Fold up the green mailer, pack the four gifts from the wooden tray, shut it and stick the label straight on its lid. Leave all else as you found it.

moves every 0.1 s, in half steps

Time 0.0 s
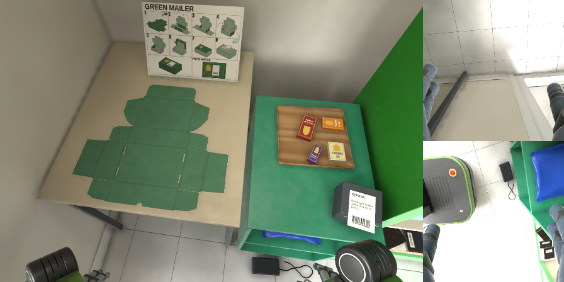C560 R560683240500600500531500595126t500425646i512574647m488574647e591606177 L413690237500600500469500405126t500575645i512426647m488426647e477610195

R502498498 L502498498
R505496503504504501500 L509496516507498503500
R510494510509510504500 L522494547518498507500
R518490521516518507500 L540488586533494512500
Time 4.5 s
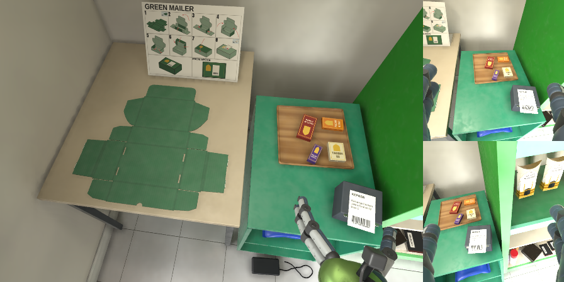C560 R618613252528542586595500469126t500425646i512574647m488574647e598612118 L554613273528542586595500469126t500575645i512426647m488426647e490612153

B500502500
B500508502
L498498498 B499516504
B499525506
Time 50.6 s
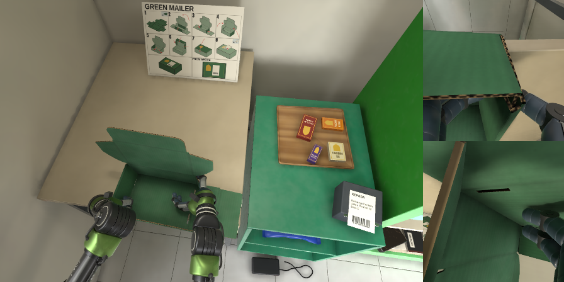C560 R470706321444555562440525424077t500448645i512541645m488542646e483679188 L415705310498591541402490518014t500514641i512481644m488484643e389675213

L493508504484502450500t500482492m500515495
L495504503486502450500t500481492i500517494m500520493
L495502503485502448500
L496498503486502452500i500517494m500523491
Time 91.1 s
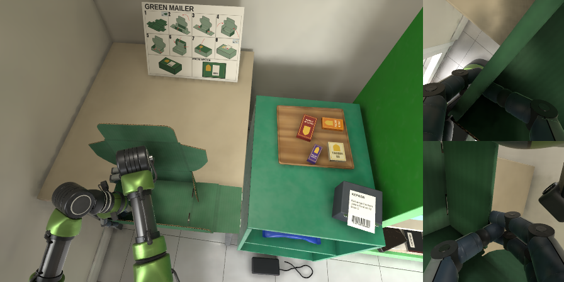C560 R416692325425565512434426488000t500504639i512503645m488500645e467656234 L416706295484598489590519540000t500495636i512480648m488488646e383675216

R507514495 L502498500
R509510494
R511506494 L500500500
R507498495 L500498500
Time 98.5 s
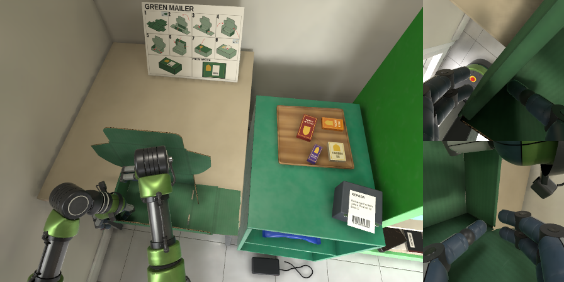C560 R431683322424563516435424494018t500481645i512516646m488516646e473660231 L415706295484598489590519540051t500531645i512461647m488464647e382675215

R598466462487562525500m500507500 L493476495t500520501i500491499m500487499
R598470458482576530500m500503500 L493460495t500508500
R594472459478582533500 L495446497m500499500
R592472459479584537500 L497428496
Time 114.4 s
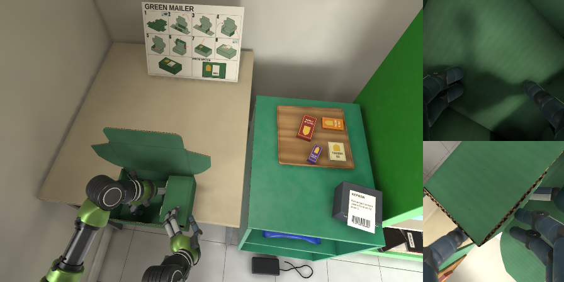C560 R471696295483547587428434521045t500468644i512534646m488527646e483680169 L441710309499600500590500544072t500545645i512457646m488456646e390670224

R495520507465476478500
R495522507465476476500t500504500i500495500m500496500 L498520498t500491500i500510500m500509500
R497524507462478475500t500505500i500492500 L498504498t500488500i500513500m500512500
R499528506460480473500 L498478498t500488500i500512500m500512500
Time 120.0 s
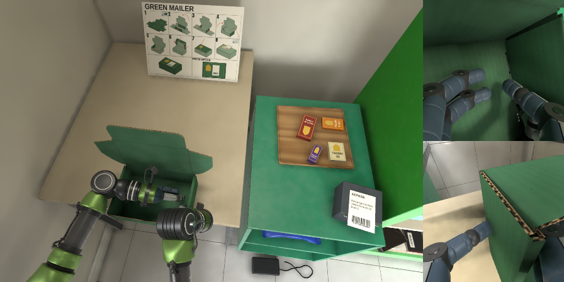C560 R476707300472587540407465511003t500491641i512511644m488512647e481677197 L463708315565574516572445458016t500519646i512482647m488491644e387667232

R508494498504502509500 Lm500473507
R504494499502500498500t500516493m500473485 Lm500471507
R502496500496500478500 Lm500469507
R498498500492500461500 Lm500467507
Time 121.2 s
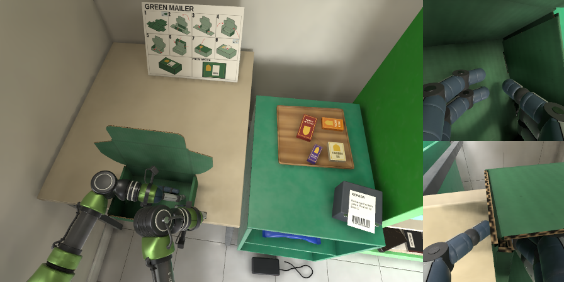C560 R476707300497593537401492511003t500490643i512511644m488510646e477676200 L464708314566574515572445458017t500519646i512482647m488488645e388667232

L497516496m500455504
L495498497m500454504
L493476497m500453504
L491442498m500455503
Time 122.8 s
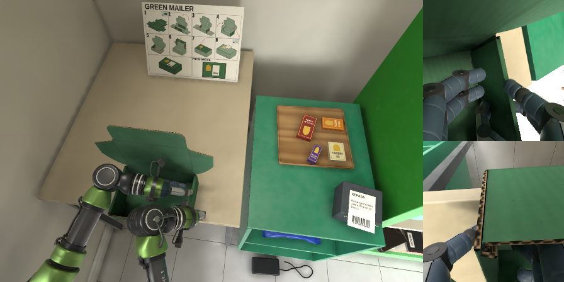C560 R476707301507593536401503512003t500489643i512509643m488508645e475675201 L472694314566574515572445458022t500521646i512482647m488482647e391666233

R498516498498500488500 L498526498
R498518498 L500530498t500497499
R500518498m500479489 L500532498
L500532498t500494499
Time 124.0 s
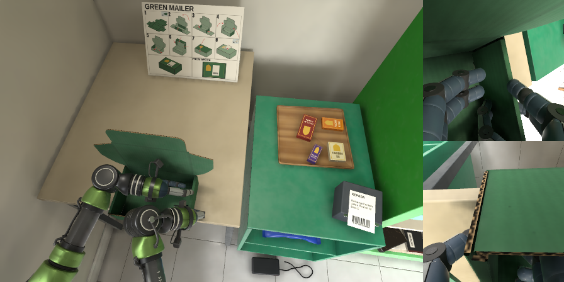C560 R476708301511592536401507512003t500488642i512509643m488508645e475675202 L471695315568572516570443458026t500525647i512482647m488482646e390666233

R500512498 L501512496t500503498i500481500m500481500
R502508498 L497496496t500516499i500474500m500474500
R502504498 L495474497t500519499
R502500498 L485452497t500520500
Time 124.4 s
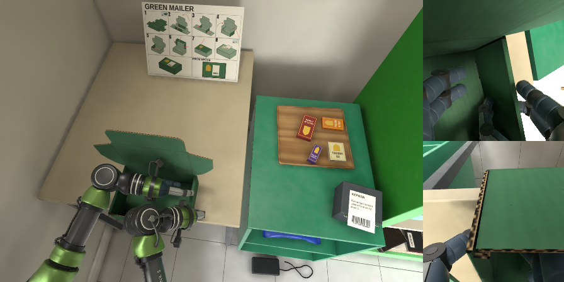C560 R476708301511593536401507512003t500489642i512510643m488508645e475676202 L470694315566574515572444458065t500539645i512458647m488458647e390666233

R502498498 L467436500t500512500
R504496497 L449440500t500505500
R502494498t500522488m500479489 L435448501
R502494498t500520490i500487494m500481490 L441462500t500499500
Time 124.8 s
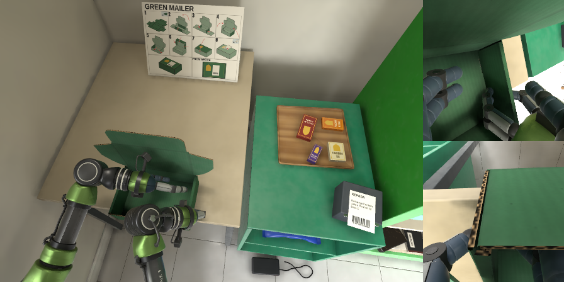C560 R476707301511593535401507512004t500489643i512510643m488508645e475675202 L464685315565574516572445458075t500547645i512455647m488455647e388667233

Rt500514494i500491496m500485493 L461476500
hold
hold
hold
L500500498
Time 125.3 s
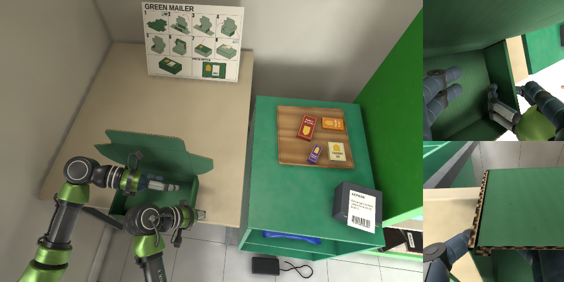C560 R476707301511593535401507512004t500488643i512510643m488508645e475675202 L459682315565574515572445458074t500547645i512455647m488455647e386667232

hold
hold
R499498496
R501498494 L500500498
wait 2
R500498498
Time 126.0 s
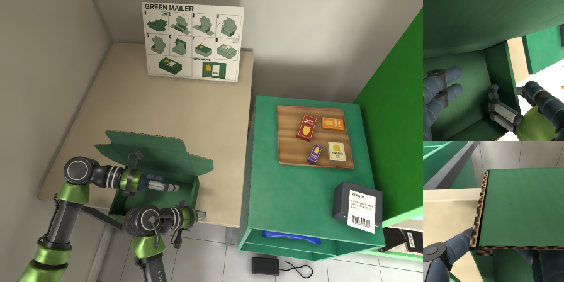C560 R476707300511593535401507512004t500488643i512510643m488508645e475676201 L459682315565574515572445458074t500547645i512455647m488455647e386667232

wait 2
B501498502
B505490507
L500500498 B511480515
B518469524
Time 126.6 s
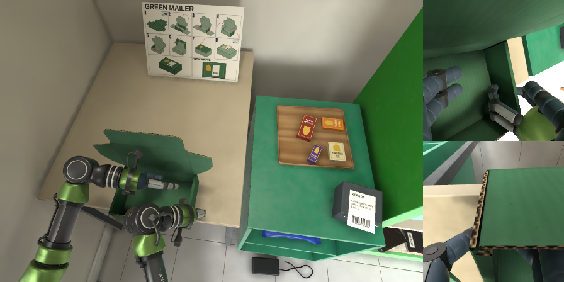C560 R476706302511593536401508510004t500488643i512510643m488508645e478675204 L458682317565574517573445459074t500547645i512455647m488455647e388667233

B523459531
Ri500490495m500484492 B528451536
Rt500518492i500487494m500482491 B531445541
Rt500514495i500490496m500485493 B534442544
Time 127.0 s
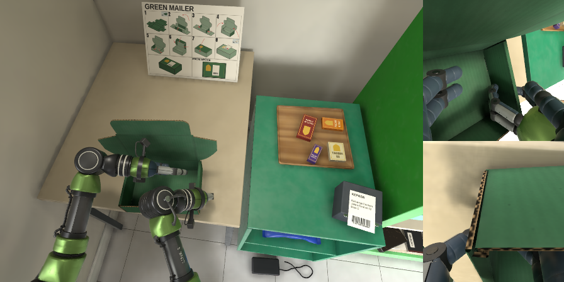C560 R483707316506593536400507500004t500488643i512510643m488508645e493675218 L464682329563574523577445467074t500547645i512455647m488455647e401667238

Rt500515494m500484492 B535440546
Rt500514494i500491496m500485492 B535441545
Rt500515493i500489495m500484492 B533444543
Ri500490495 B530449539
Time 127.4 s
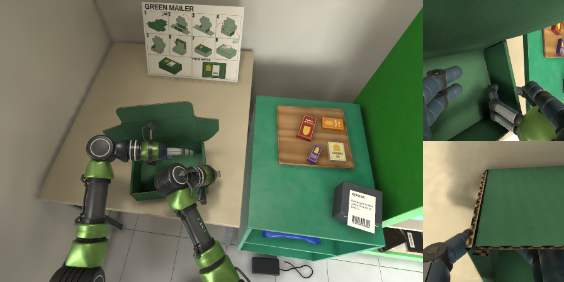C560 R488707334502593537401507487004t500488644i512510643m488508645e510675237 L467683344559574531580445477074t500547645i512455647m488455647e417667246

Rt500514494 B525455535
B520463528
B515473521
B509484512
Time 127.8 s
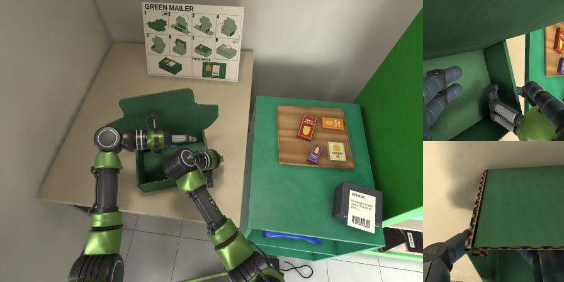C560 R490707345499593537402507479004t500488644i512510643m488508645e520676251 L469682354557574536582445484074t500547645i512455647m488455647e426667252

Rt500518491i500487494m500481490
Rt500514494i500490495m500484492
hold
hold
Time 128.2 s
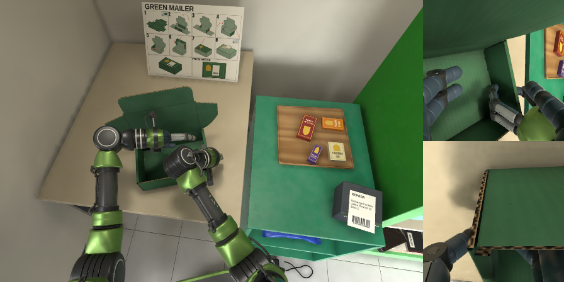C560 R489706346499593537403507478004t500488644i512510643m488508645e521676252 L468682354557574536582445484074t500547645i512455647m488455647e427667252

hold
hold
hold
hold
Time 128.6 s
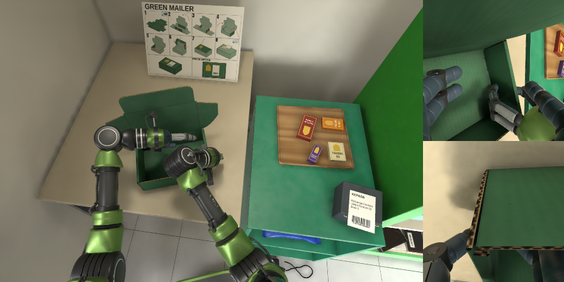C560 R490707346498593537403507478004t500488644i512510643m488508645e521675253 L468683355556574536582445484074t500547645i512455647m488455647e427667252

R496500489 L485496478
R494502479 L469494459
R490502471 L447492437502500502500
R490502471t500510496i500492497m500488495 L430490426509500502500
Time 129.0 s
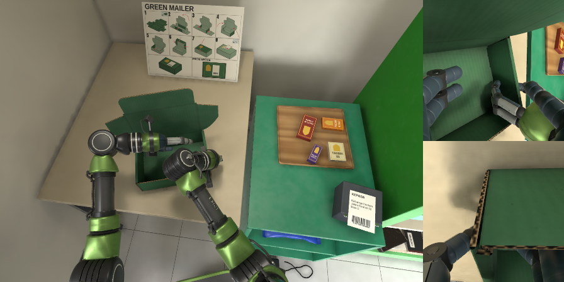C560 R489707344498593537403507478004t500488644i512510643m488508645e522676251 L464682350556574536582445484074t500547645i512455647m488455647e426670248

R492500479501500504500t500503499i500497499m500496499 L414488429518498509500
R496496489502500508500t500499500i500501500m500501500 L408486437527496513500
R498492498505500513500t500498500i500502500m500502500 L406486449534496518500
R500488502505500515500t500497500i500503500m500504500 L406486458538496519500
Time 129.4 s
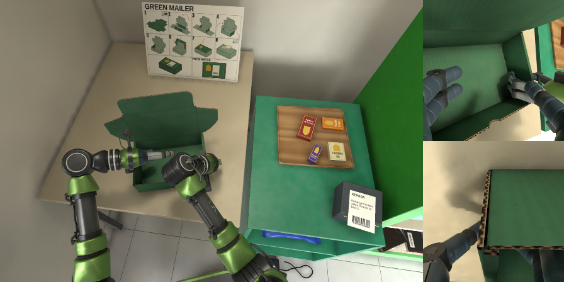C560 R488707342495592538402504478008t500486644i512512644m488510646e523677249 L449680339551572547586453479074t500547645i512455647m488455647e423675236

R500474500507500517500t500496500i500504500m500504500 L407486464540496518500
R501458496511500514500t500490500i500510501m500512500 L407486464540496518500
R502430491515500511500t500492501i500509502m500511500 L409486463540496518500
R504408487518502509500t500494501m500510500 L409486463540496518500
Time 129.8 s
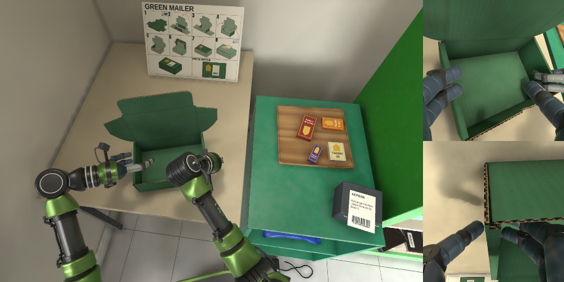C560 R487701342488590543402497478024t500478644i512520645m488519646e525677247 L433677334543564564590468472074t500547645i512455647m488455647e422677227

R503404485517502505500t500497501 L409488465540496518500
R503414485515502503500t500495501i500506501m500506501 L409488465540494518500
R507424493t500487501i500514501m500513501 L407488466541494520500
R517432503502502502500t500479501i500522501m500521501 L409488465541494520500
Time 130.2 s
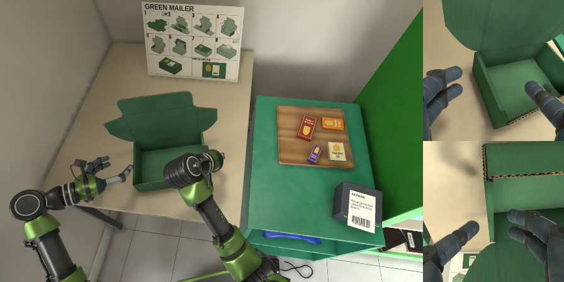C560 R488687340486585550402496479034t500474645i512524646m488525646e525677246 L420675329536553577593483469074t500547645i512455647m488455647e422679219

R556448524492510502500t500477500i500523500m500523500 L420488469536496517500
R598470544484518501500 L436490474529496515500
R634492559478524500500 L460494484518498509500
R650504566476526501500
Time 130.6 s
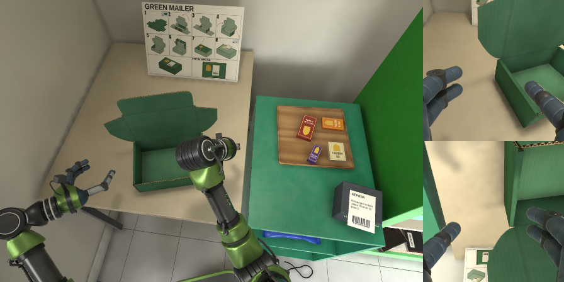C560 R500680346489588546401494487081t500450646i512548647m488549647e524676254 L406673324529538588595499469074t500547645i512455647m488455647e422679215

R654510567474528501500m500501500
R654512567474528501500
R654512567475530499500
R654512567475530499500
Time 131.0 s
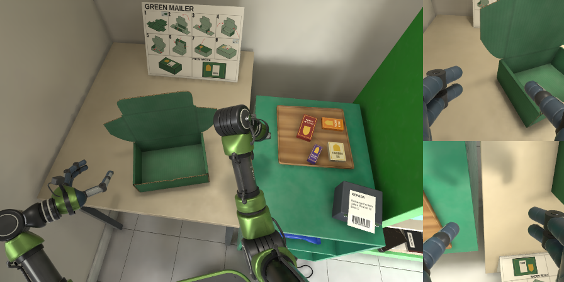C560 R526682357494594533400492504083t500449646i512549646m488550647e529672267 L405673324529538588595500469074t500547645i512455647m488455647e422679215

R654512567475528499500
R654512567476528501500
R654512567476528501500
R654512567475528499500
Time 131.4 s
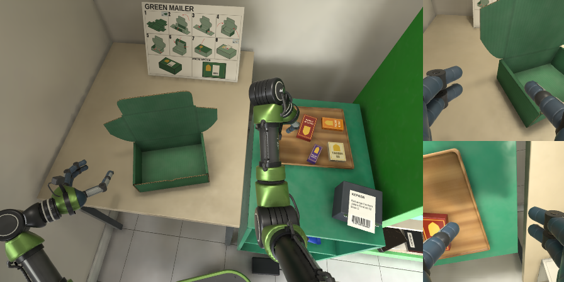C560 R552684368498598519402494521083t500449646i512549646m488550647e537664282 L405673324529538588595500469074t500547645i512455647m488455647e422679215

R654512567475528499500
R650512566475528499500
R634510559480524500500
R609506547484520499500 L500498498
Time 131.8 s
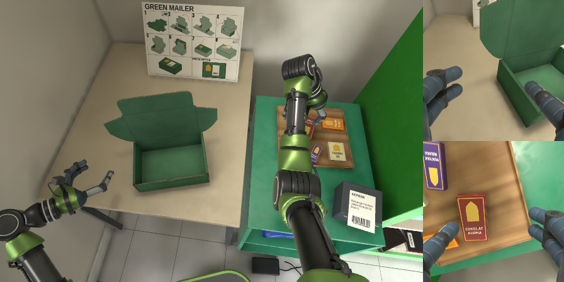C560 R577687379500600504407498537083t500449646i512549646m488550647e548648299 L405673324529538588595500469074t500547645i512455647m488455647e423679215

R569502529
R531500514496506499500
R507498503
hold
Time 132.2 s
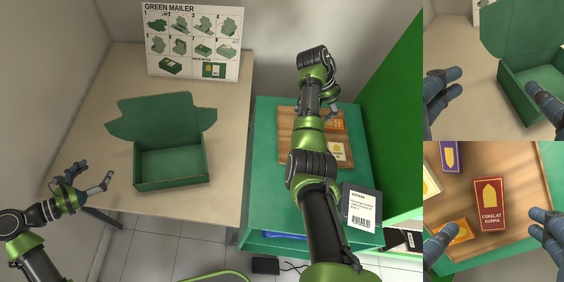C560 R586688383500600499409500542083t500449646i512549646m488550647e553638306 L405673324529538588595500469074t500547645i512455647m488455647e423679215

hold
hold
hold
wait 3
R502520498
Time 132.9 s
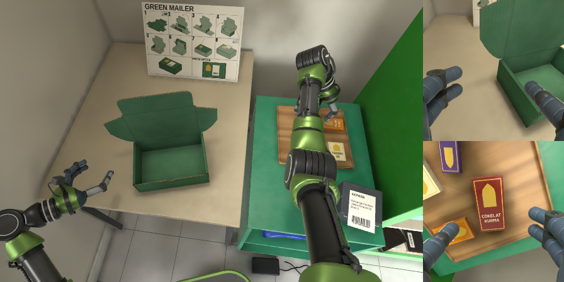C560 R585687383500600500409500542083t500449646i512549646m488550647e553638306 L405673324529538588595500469074t500547645i512455647m488455647e423679215

R504542497
R505570497
R507582496
R505578497
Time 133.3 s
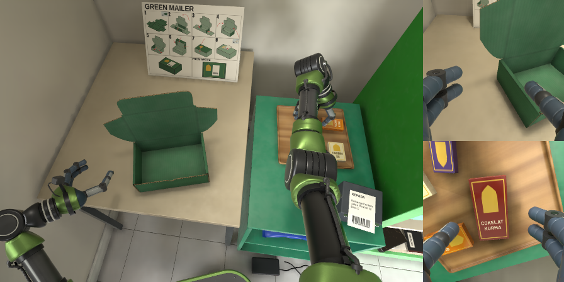C560 R586695383500600500409500542083t500449646i512549646m488550647e553638306 L405673324529538588595500469074t500547645i512455647m488455647e422679215

R504566497
R500550498
R500538498
R500522498
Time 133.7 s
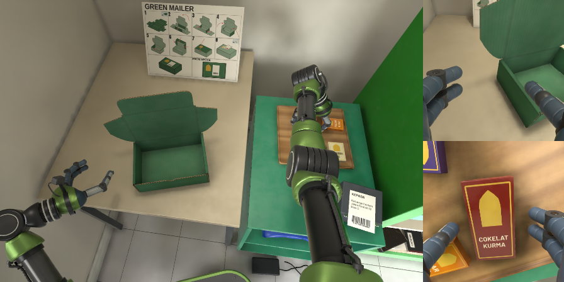C560 R587706383500600499409500542083t500449646i512549646m488550647e554636307 L405673324529538588595500469074t500547645i512455647m488455647e423679215

hold
hold
Rt500504500i500495500m500496500
Rt500505500m500495500
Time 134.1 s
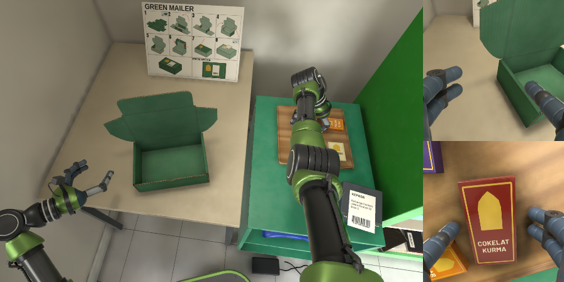C560 R587709383500600500409500542080t500451646i512547646m488548647e554635307 L405673324529538588595500469074t500547645i512455647m488455647e422679215

Ri500495500
Rt500505500i500495500m500495500
Rt500505500i500495500m500495500
Rt500505500i500495500m500495500
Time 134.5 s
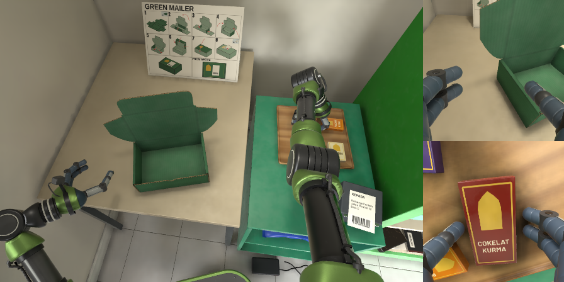C560 R587709383500600500409500542070t500456646i512542646m488543647e554635307 L405673324529538588595500469074t500547645i512455647m488455647e423679215

Rt500505500i500495500m500495500
Rt500505500i500495500m500495500
Rt500505500i500495500m500495500
Rt500505500i500495500m500495500
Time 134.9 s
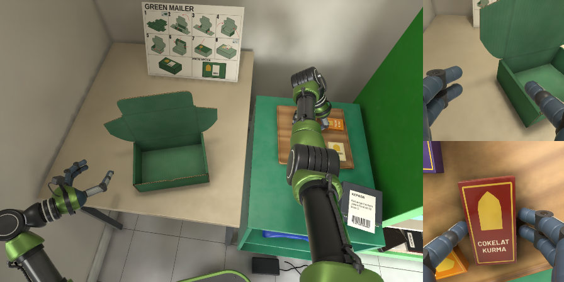C560 R587709383500600500409500542058t500462646i512536646m488537647e554635307 L405673324529538588595500469074t500547645i512455647m488455647e423679215

Rt500505500i500495500m500495500
Rt500505500i500495500m500495500
Rt500500499i500495500m500495500
Rt500503500i500498500m500498500
Rt500509498i500494499m500494499
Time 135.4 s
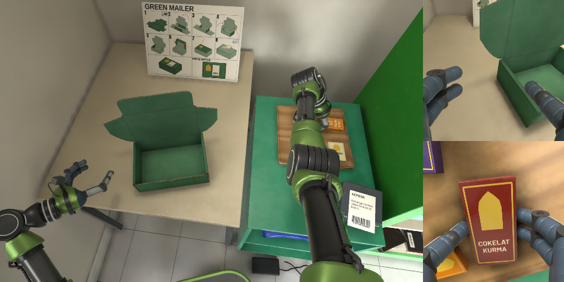C560 R587709383500600500409500542053t500464645i512533647m488533647e554635307 L405673324529538588595500469074t500547645i512455647m488455647e423679215

Rt500517497i500491498m500491498
Rt500517496i500489498m500489498
Rt500517496i500488497m500488497
Ri500487497m500487497
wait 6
R500472498
